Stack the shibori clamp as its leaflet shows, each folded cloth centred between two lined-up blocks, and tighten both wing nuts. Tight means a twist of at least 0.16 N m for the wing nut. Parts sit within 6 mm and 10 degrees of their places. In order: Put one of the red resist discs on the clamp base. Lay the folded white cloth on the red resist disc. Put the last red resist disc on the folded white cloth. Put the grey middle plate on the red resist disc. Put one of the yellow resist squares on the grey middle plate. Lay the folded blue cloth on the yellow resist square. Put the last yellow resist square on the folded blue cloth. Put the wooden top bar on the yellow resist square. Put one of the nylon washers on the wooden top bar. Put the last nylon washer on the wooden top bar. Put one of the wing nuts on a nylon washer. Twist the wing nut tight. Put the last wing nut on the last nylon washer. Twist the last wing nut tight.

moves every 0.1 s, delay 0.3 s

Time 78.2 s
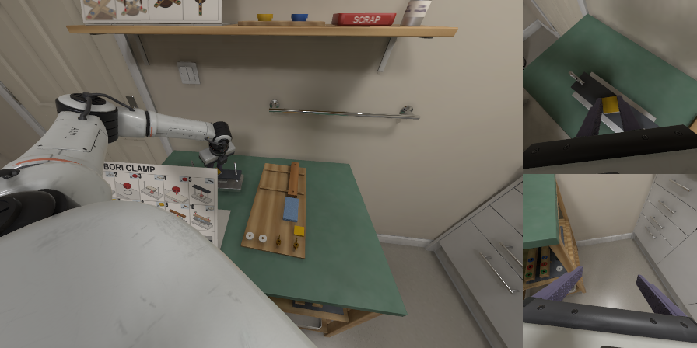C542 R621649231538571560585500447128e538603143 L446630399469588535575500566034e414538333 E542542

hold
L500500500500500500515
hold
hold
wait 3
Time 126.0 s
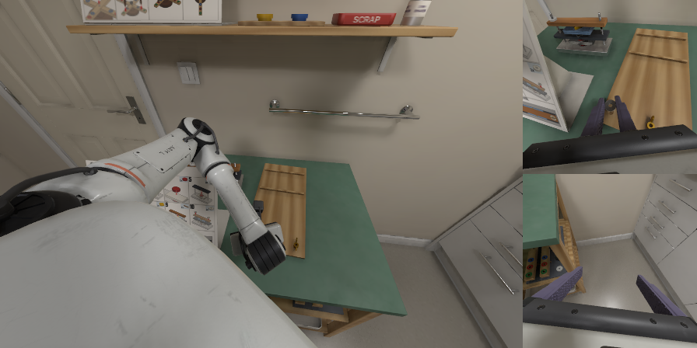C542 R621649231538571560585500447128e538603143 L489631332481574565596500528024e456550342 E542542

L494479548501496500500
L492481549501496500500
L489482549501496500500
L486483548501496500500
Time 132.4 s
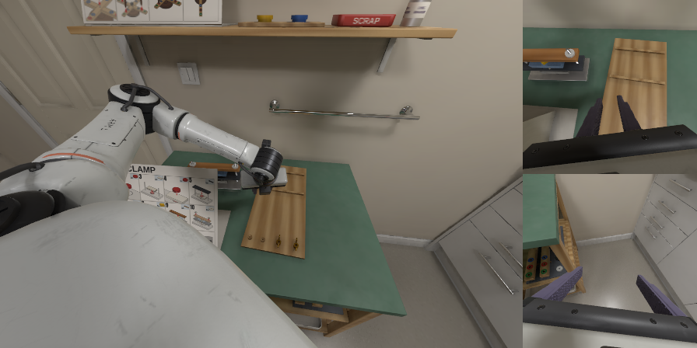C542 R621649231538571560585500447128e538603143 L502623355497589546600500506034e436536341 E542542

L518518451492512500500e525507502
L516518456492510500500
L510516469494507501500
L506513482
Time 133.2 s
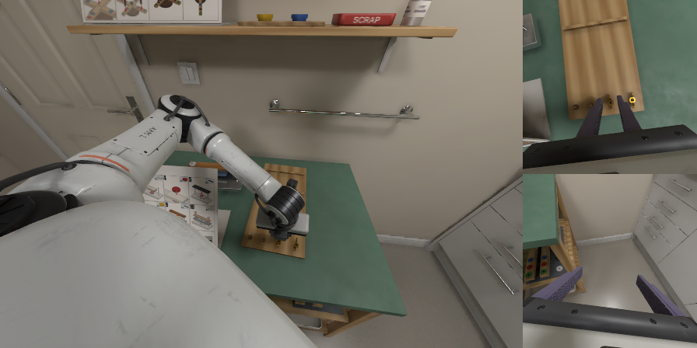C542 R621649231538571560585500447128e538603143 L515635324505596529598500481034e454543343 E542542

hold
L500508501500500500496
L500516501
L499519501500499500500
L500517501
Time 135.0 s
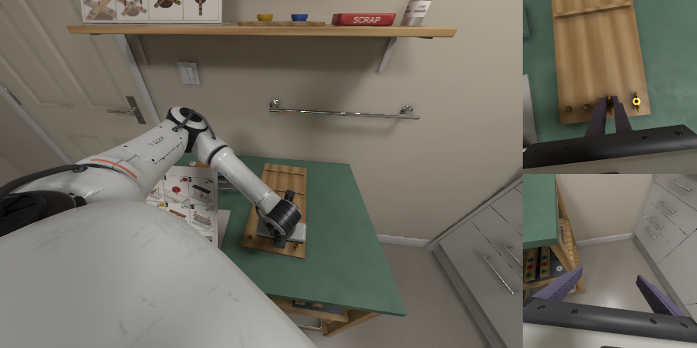C542 R621649231538571560585500447128e538603143 L515645324505596529598500482016e455549342 E542542

L499490505500499500500
L498480512500498500500e488485503
L494474523500494500500e483481502
L490473533500489500500e477481501
L487474540500487500500e473482500
L483476543500486500500
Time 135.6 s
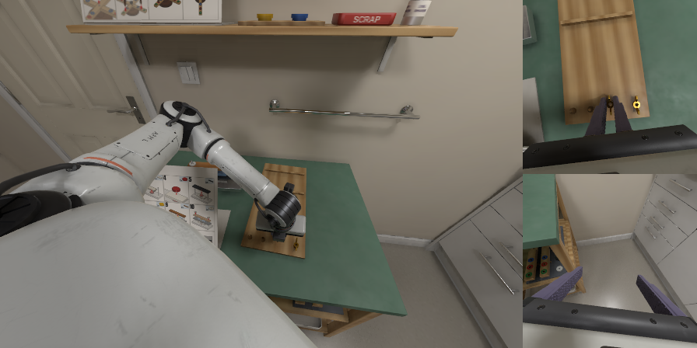C542 R621648231538571560585500447128e538603143 L513638329504596529599500486016e450543343 E542542

L480477543500486500500
L477479542500486501500
L474481541501486501500
L472483540501486500500
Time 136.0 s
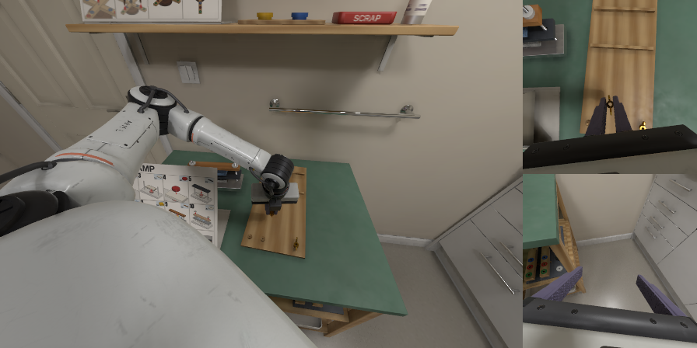C542 R621648231538571560585500447128e538603143 L506626348498596528600500507016e438537342 E542542

L469484539501486500500e477492493
L466484537500486501500
L464485535500487501500
L462487533501487500500
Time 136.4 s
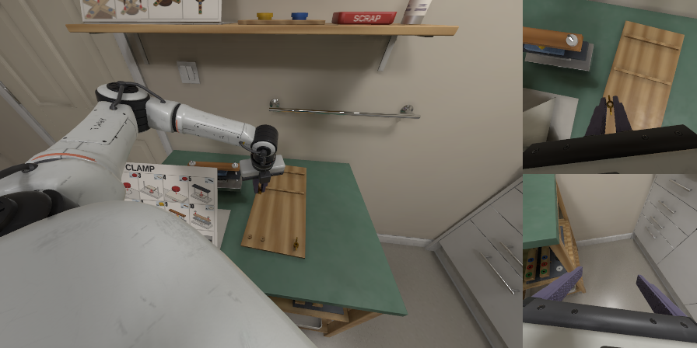C542 R621648231538571560585500447128e538603143 L494619365492596528596500528016e427534339 E542542

L459488530501486500500
L458489527500486501500
L456490525500486501500
L454491523501486501500
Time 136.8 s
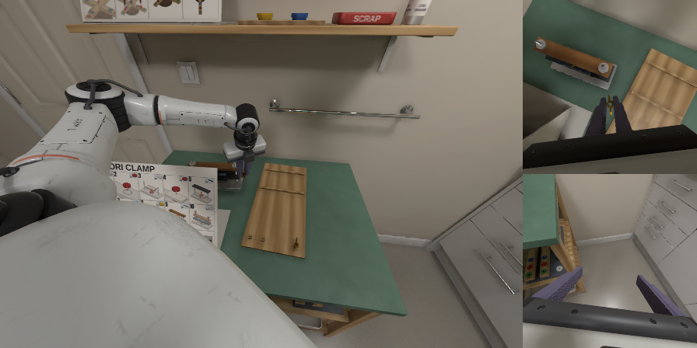C542 R621648231538571560585500447128e538603143 L477613380486596525588500548016e418534335 E542542

L452492519501486500500
L451494516501486500500
L450496513500486501500
L450498510500486501500
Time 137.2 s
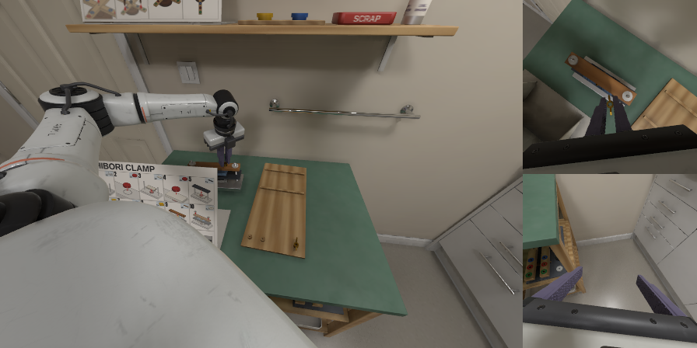C542 R621648231538571560585500447128e538603143 L457609390481596522576500565016e409535331 E542542

L453501507500488501500
L459503503500490501500
L471505501501494500500
L483506500501497500500
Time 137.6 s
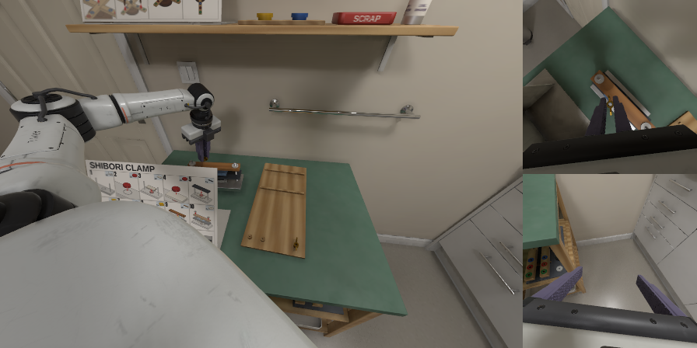C542 R621648231538571560585500447128e538603143 L435608394477596517561501579016e402537326 E542542

L493504500
hold
hold
hold
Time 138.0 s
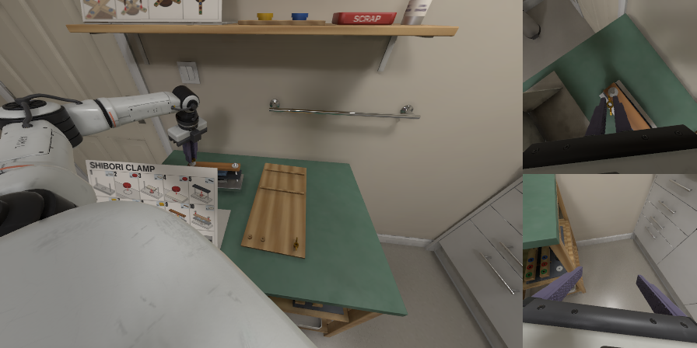C542 R621648231538571560585500447128e538603143 L426610395476596516556500583016e399538323 E542542

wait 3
L496501506
L492502511
L492503513
L493503511
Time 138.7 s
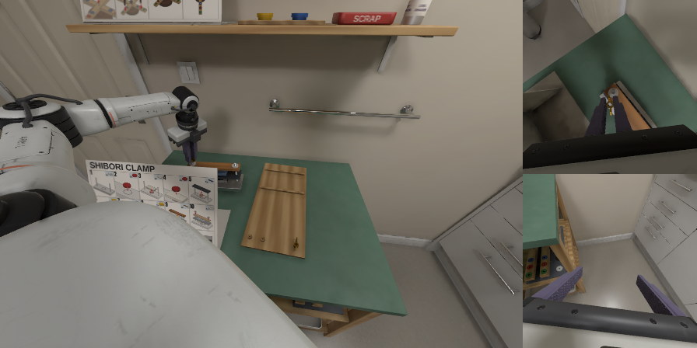C542 R621648231538571560585500447128e538603143 L426610396475596516556500583016e400537323 E542542

L495504508
L497505504
hold
hold
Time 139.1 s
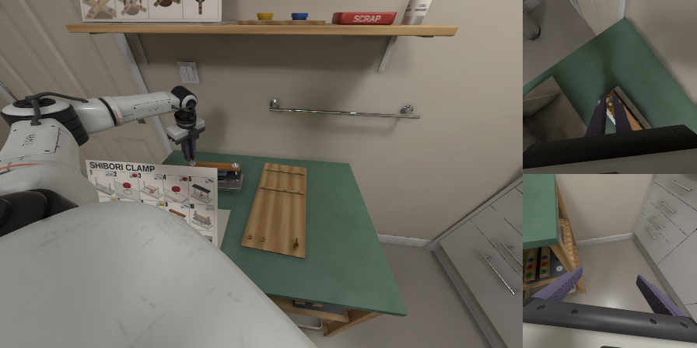C542 R621648231538571560585500447128e538603143 L423612400476596516556500583016e402537325 E542542

hold
L500500500
L500501500
L500502500
L500504500
L500504500
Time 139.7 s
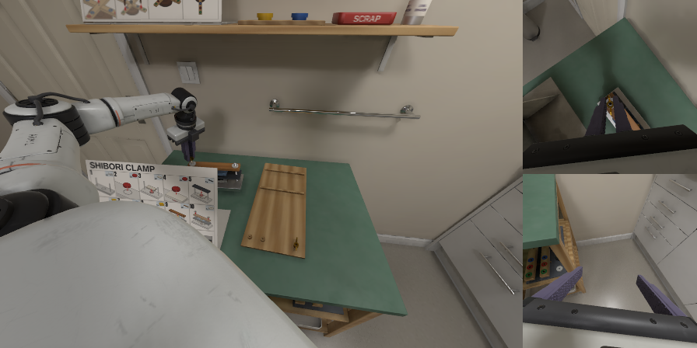C542 R621648231538571560585500447128e538603143 L422613401476596516556500583016e402537325 E542542

L500504500
L500504500
L500505500
L500505500
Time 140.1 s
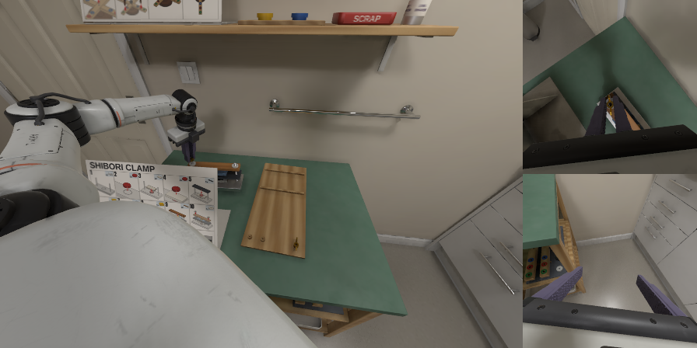C542 R621648231538571560585500447128e538603143 L422614401476596516556500583016e402538325 E542542

L500504500
L500504500
hold
L500501500
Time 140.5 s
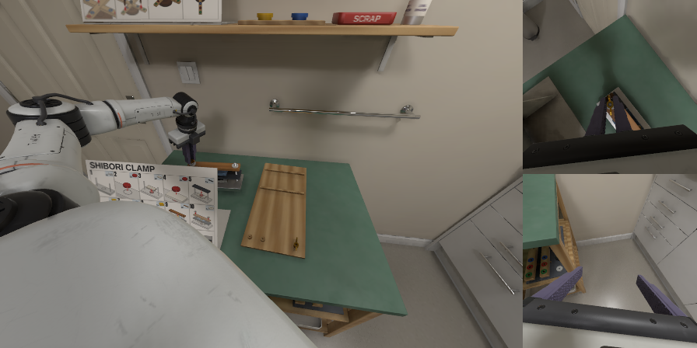C542 R621648231538571560585500447128e538603143 L422616401475596516556500583016e402538326 E542542

hold
hold
hold
hold
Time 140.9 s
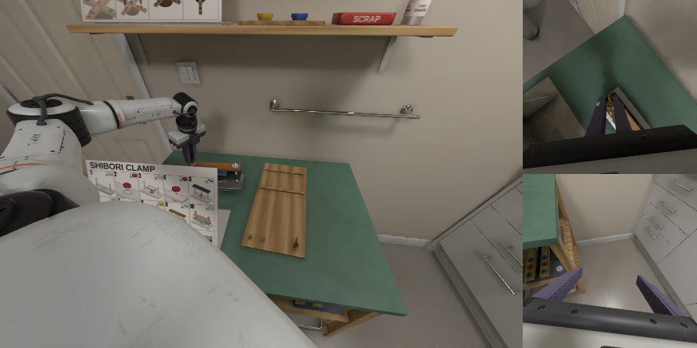C542 R621648231538571560585500447128e538603143 L422616401475596516556500583016e402538325 E542542

hold
L500501500500506500500
L501501501500512500500
L501501501500516500500
L501501501500518500500
L501501501499519500500
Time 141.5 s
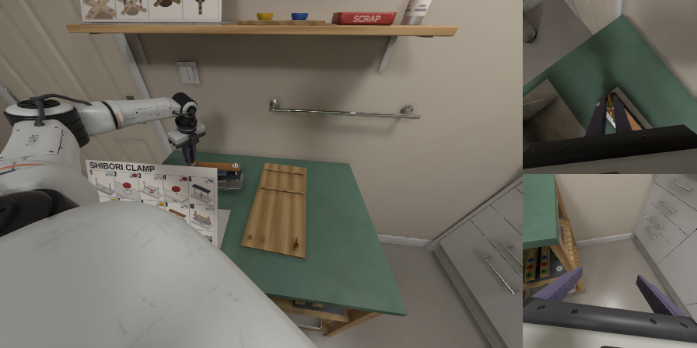C542 R621648231538571560585500447128e538603143 L422616401477596519563500578016e401538324 E542542

L501501501500519500500
L501501501500519500500
L501501501500517500540
L500501500500510500500
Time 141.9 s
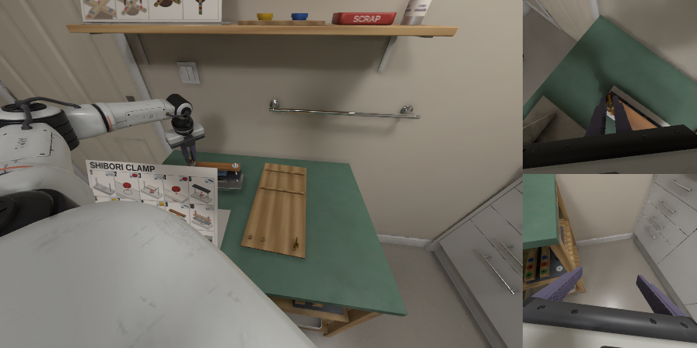C542 R621648231538571560585500447128e538603143 L423616401483596524581500558016e397538321 E542542

L500501500
hold
hold
hold
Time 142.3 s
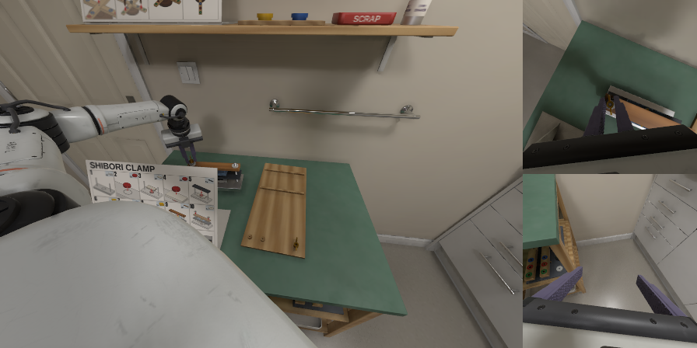C542 R621648231538571560585500447128e538603143 L423616401487596526590500544041e395539319 E542542

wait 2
L506495500
L510490502
L507492512
L501498522
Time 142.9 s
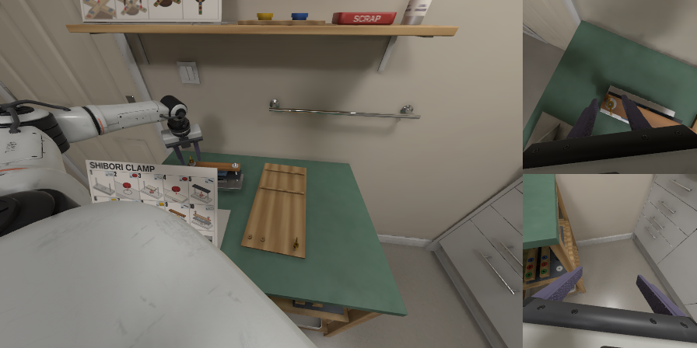C542 R621648231538571560585500447128e538603143 L423616401487596526590500544056e395538319 E542542

L504501523
L510500518500501500500
L517499508500502500500
L523500499501503500500
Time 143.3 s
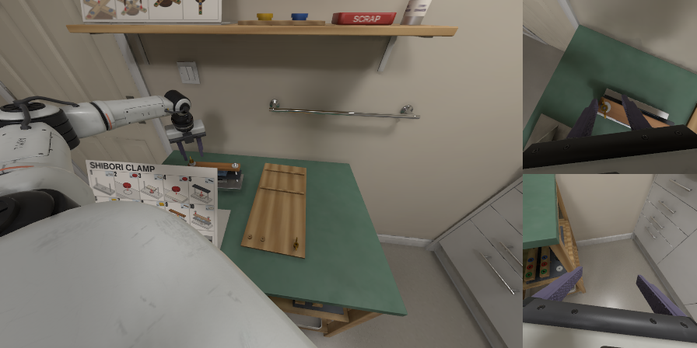C542 R621648231538571560585500447128e538603143 L425614407487596526590500544056e401538325 E542542

L523500488501503500500
L519500479500503499500
L510500473500503499500
L501501472500502499500
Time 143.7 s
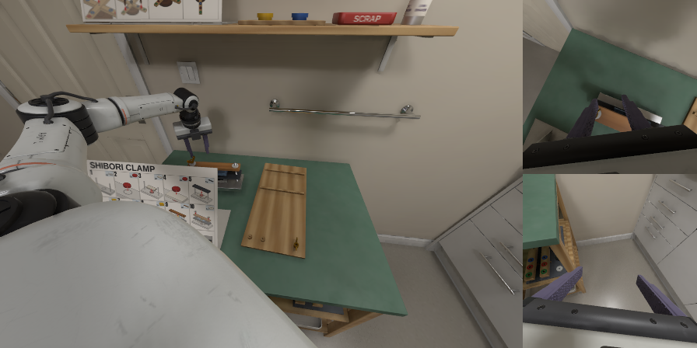C542 R621648231538571560585500447128e538603143 L433614409487596527591501542056e404538327 E542542

L491500478500502500500
L485501485499503500500
L480501495499503500500
L477501504499502500500
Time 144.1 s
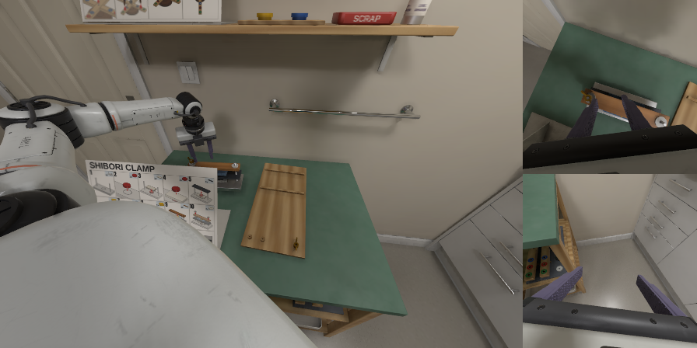C542 R621648231538571560585500447128e538603143 L436614399489595528593500538055e397538320 E542542

L480501515499502500500
L486501523500503500500
L496500527500503500500
L504500526500503501500
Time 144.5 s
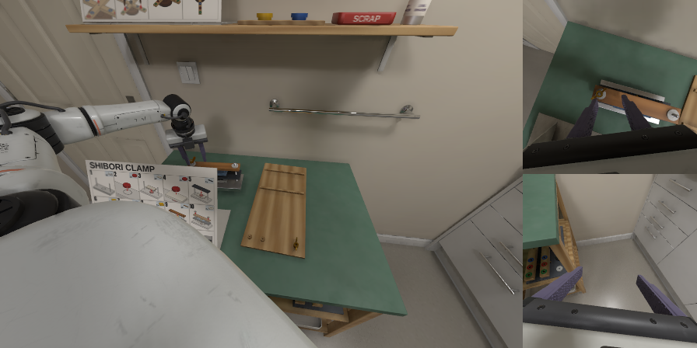C542 R621648231538571560585500447128e538603143 L428614398491596528594499533055e394538318 E542542

L513500518501503501500
L519499509501503500500
L521499498501503500500
L522500488501503500500
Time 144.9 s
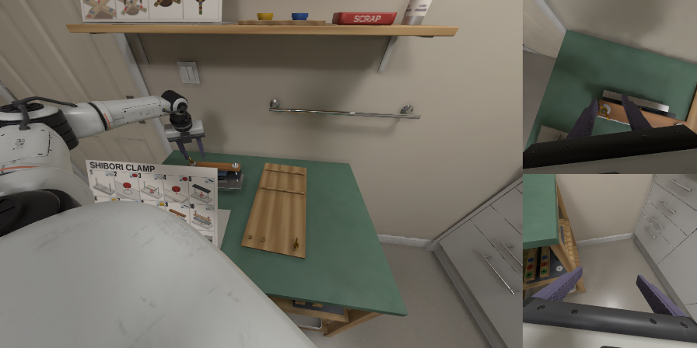C542 R621648231538571560585500447128e538603143 L427614408492596527596500529056e400538324 E542542

L516500478500503500500
L508501472500503499500
L500501472499503499500
L491500476499502500500
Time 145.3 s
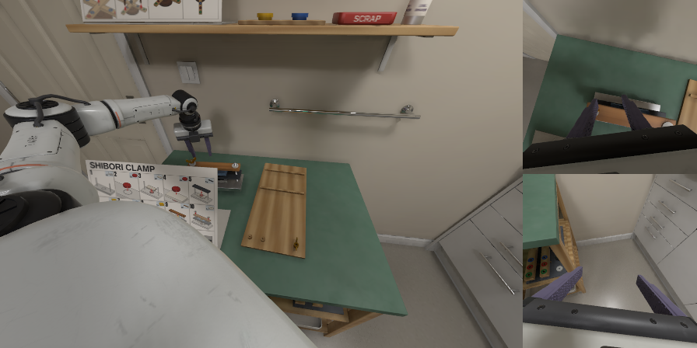C542 R621648231538571560585500447128e538603143 L436614406492595529597500525056e400538323 E542542

L483500485499502500500
Re499500500 L479501495499503500500e489504487
L479501506499503500500
L482500517500502500500
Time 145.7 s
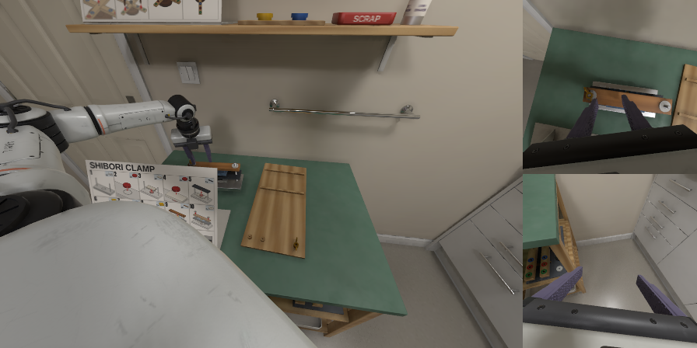C542 R621648231538571560585500447128e538603143 L435614395494595529598500520055e392538316 E542542

L488501524500502500500
L498500528500503500500
L507500525501503501500
L514500518501503501500
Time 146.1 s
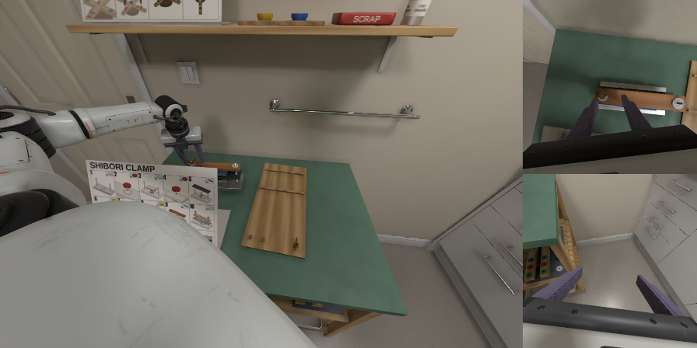C542 R621648231538571560585500447128e538603143 L427614399496596529599500516055e393539316 E542542

L519499508500503500500
L521499498500503500500
L520500487501503500500
L515500477501503500500
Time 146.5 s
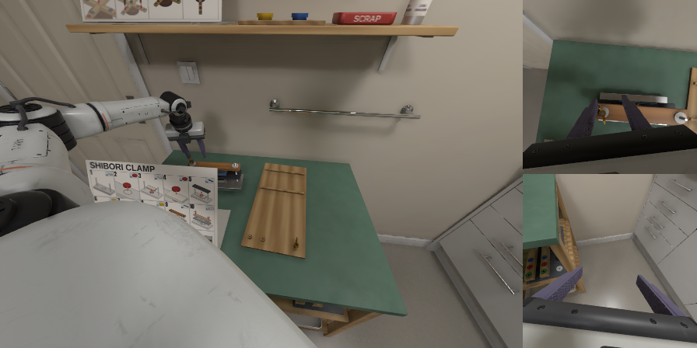C542 R621648231538571560585500447128e538603143 L430615408496596529599500512056e399538323 E542542

L505500472500503499500
L498501471499503499500
L489501476499502500500
L483500485500502500500
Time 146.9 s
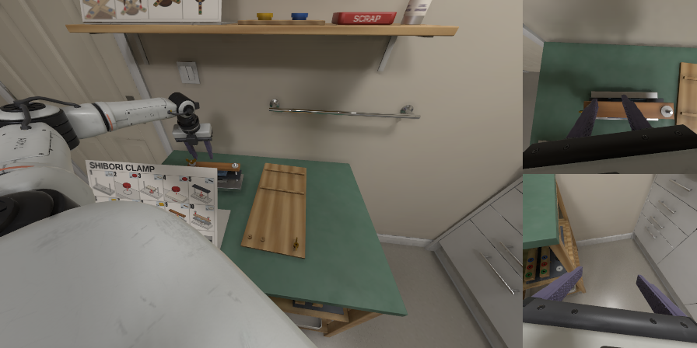C542 R621648231538571560585500447128e538603143 L437614401498595530600500507056e395538319 E542542

L479501496499503500500
L479501506499503500500
L483501516499502500500
L489501524500502500500
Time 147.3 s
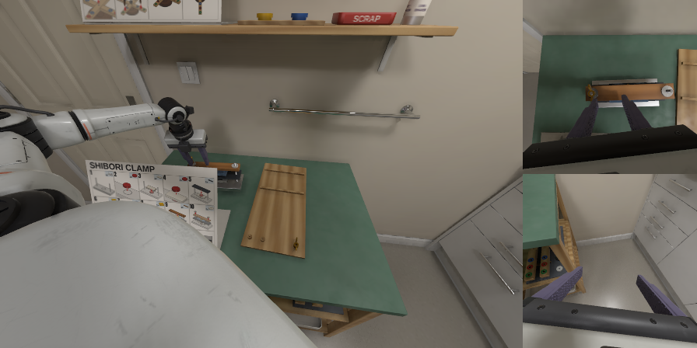C542 R621648231538571560585500447128e538603143 L432614393500595530600500502055e389539312 E542542

L499500527500503501500
L509500526500503501500
L516500518500503500500
L520500509501503500500
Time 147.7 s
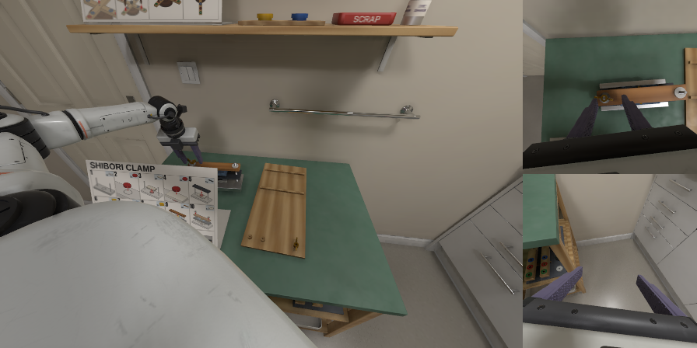C542 R621648231538571560585500447128e538603143 L426615401501596529600499498056e393539316 E542542

L520499497501503500500
L519499487
L512500478
L504501473
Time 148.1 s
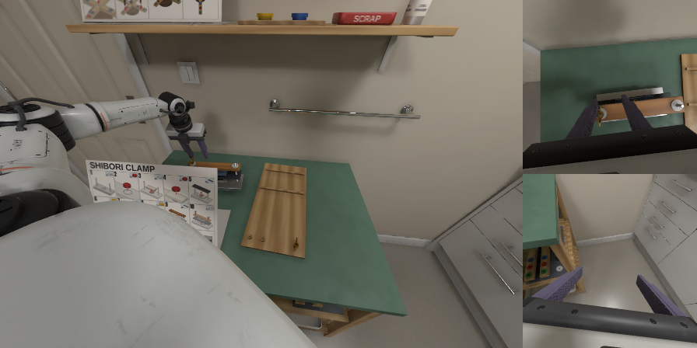C542 R621648231538571560585500447128e538603143 L433615407502596529600500494056e398538321 E542542

L495501473e484504481
Re500502500 L488501476e484506480
L483501486
L480501495
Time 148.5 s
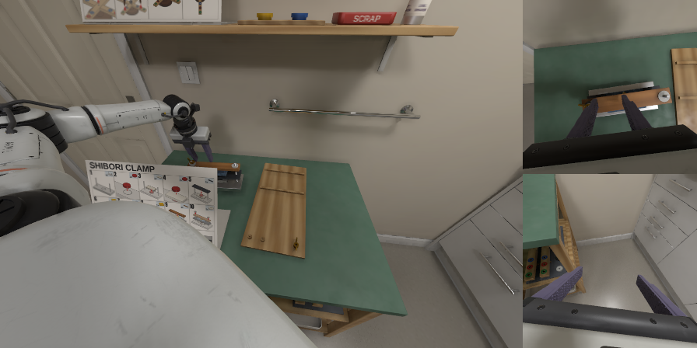C542 R621648231538571560585500447128e538603143 L437615397502595530600500492055e392539315 E542542

L481501506
L482501514
L483500512
L484500506
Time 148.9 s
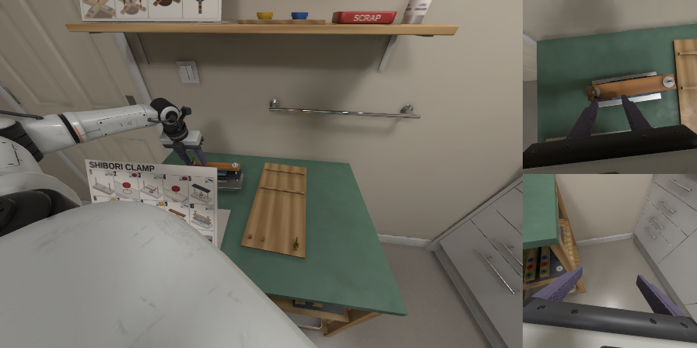C542 R621648231538571560585500447128e538603143 L430614392503596529600499492055e388540310 E542542

L492501509
L499504513
L502503510
L501501504
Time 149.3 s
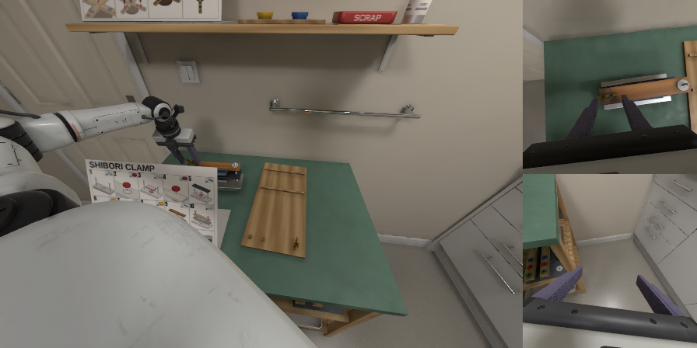C542 R621648231538571560585500447128e538603143 L423615397503596529600500493056e389539311 E542542

hold
hold
hold
L500500500500501500481
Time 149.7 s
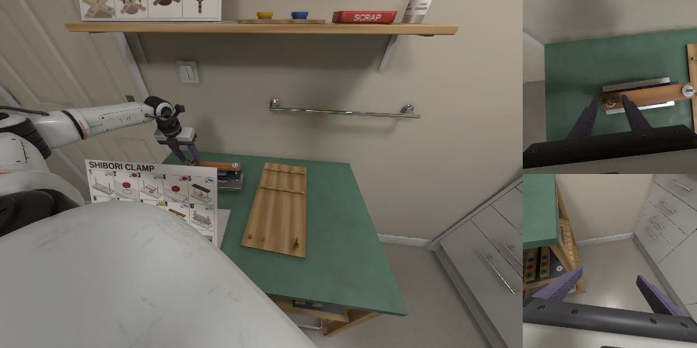C542 R621648231538571560585500447128e538603143 L424616400502596529600500493056e390539313 E542542

hold
hold
hold
hold
hold
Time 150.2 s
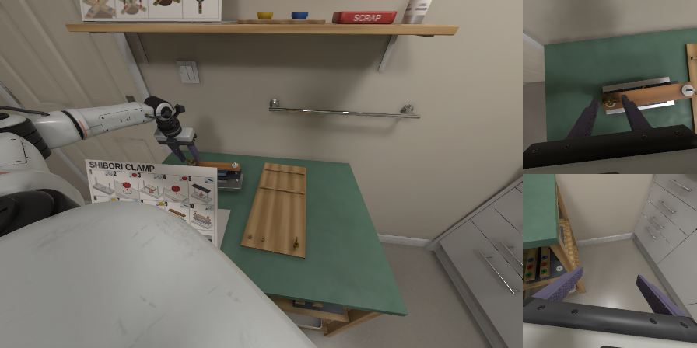C542 R621648231538571560585500447128e538603143 L424616400503596529600500492056e390539313 E542542

hold
L500500500500500500492
L500500500500504500500
L500500500500511500500
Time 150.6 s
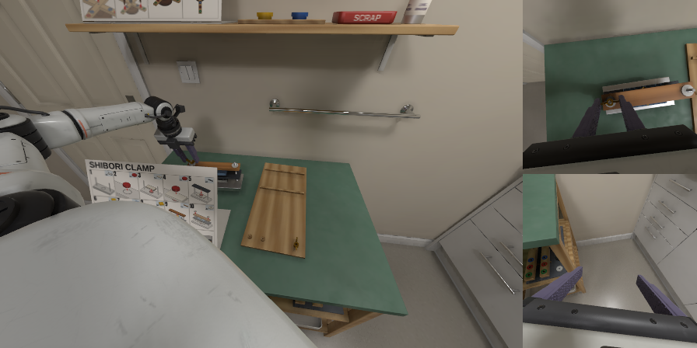C542 R621648231538571560585500447128e538603143 L424616400503596529600500492043e390539313 E542542

L500500500500516500500
L500500500500518500500
L500500500500518500500
L500500500500518500500
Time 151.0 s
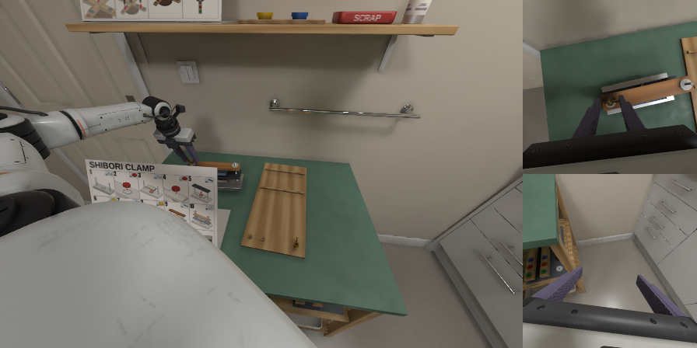C542 R621648231538571560585500447128e538603143 L424616400507596528598500478043e390539313 E542542

L500500500500519500500
L500500500500519500500
L500500500500517500500
L500500500500514500500
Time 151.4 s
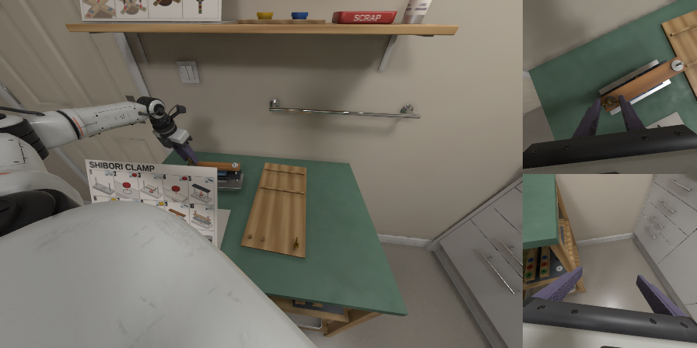C542 R621648231538571560585500447128e538603143 L424616400514596526588500452043e390539313 E542542

L500500500500510500500
L500500500
hold
hold
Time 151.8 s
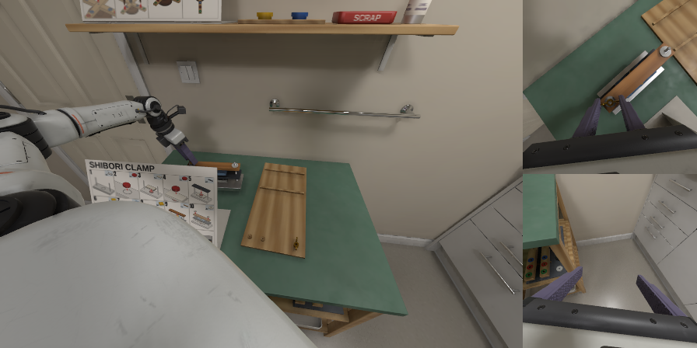C542 R621648231538571560585500447128e538603143 L424616400519596522577499436043e391539314 E542542

hold
hold
L500500500501501500515
hold
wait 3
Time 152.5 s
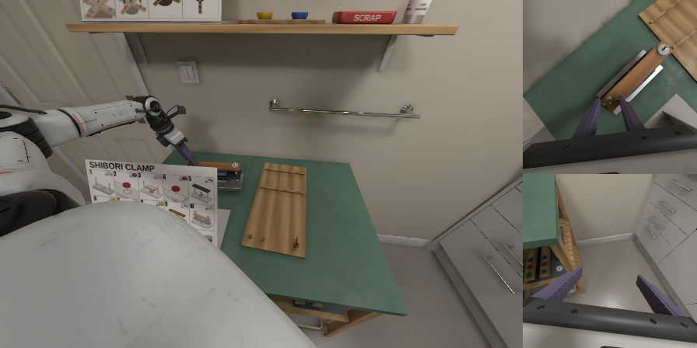C542 R621648231538571560585500447128e538603143 L424616400520595523576500435042e390539314 E542542

hold
hold
hold
hold
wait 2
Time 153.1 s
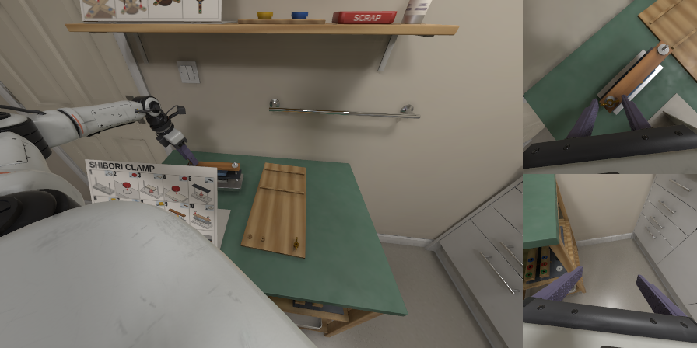C542 R621648231538571560585500447128e538603143 L424616400520595523576500435057e391539314 E542542

hold
L501489500500501500500
L504477500500502500504
L512471499500504500500
L521472498499506500500
L533478497499508500500
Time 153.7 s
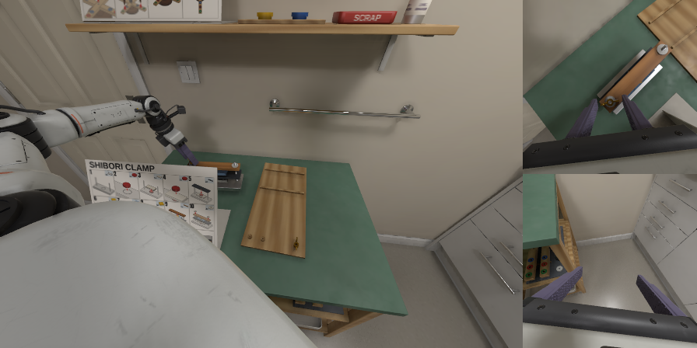C542 R621648231538571560585500447128e538603143 L424612400520595522575500434057e390539313 E542542

L541485495500510500500
L547493491500511501500
L550499488500511500500
L551505485500511500500
